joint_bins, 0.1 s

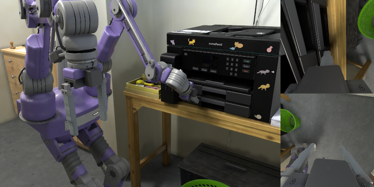R joints 21 25 77 4 81 -22, 505 -379 979, 0 0 -100, 0 -100 0, 80. L joints -2 27 135 -51 84 8, 422 345 775, 2 77 -64, -2 -64 -77, 0. Torso joints 222. Camera 952 -736 1251, -59 73 -34, 78 62 -4

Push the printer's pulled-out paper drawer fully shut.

128 128 128 128 128 128 255 130 128 128 128 127 127 1 128
